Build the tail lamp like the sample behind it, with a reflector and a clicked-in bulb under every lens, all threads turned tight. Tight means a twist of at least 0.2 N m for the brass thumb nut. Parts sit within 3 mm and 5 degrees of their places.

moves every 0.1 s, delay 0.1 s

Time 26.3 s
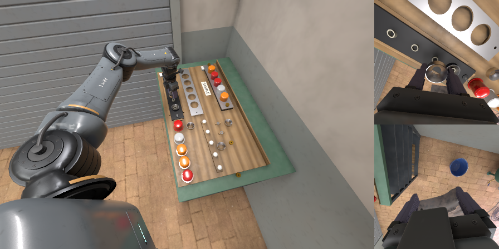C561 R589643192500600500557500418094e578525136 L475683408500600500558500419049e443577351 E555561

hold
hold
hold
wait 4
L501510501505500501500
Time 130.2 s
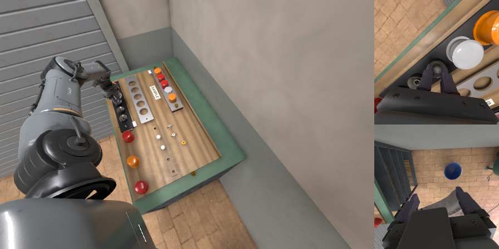C561 R591646190500600500557500418094e579527134 L380698400500600500541500591023e401585337 E555561

hold
L500500501
hold
hold
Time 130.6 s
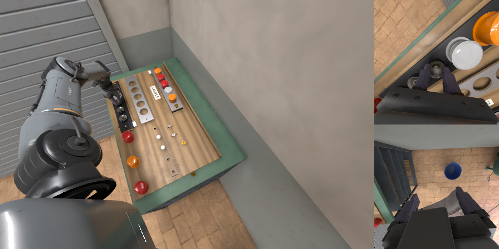C561 R590646190500600500557500418094e579527134 L380697400500600500540500591033e401585337 E555561

hold
L501498499
L504485496
L510473491500500500509
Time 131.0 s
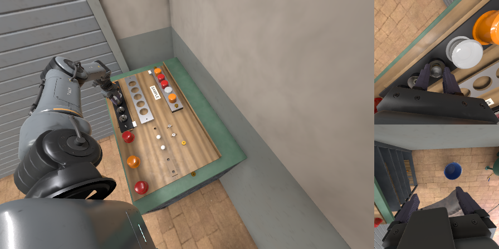C561 R591646190500600500557500418094e579527134 L381696399500600500541500591033e401585337 E555561

L521473482
L533481471
L540490465
L542496464e484482487
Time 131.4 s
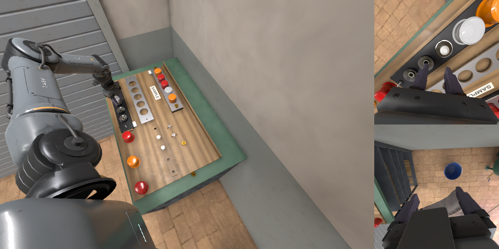C561 R591646190500600500557500418094e579527134 L392686390500600500541500591042e392568333 E555561

L542500463e490489491
L543501463e494492494
L542500463
L541500464
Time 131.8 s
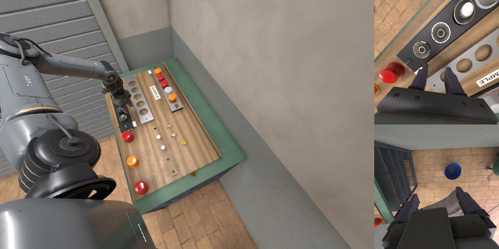C561 R591646190500600500557500418094e579527134 L411686374500600500541500591042e387561328 E555561

L541500465
L542500464
L542501464
L541501465
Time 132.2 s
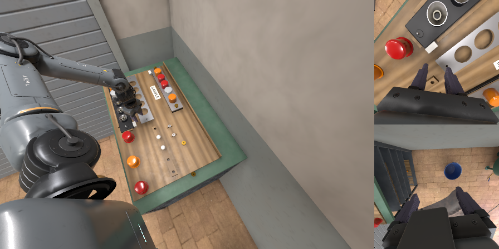C561 R591646190500600500557500418094e579527134 L429685358500600500541500591042e387561328 E555561

L541501464500501500500
L541501464
L538505467
L534508472
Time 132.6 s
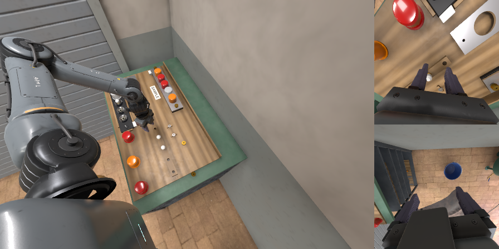C561 R591646190500600500557500418094e579527134 L447686342500600501541500591042e391566332 E555561

L525512479
L516514486
L507512493
L502509497
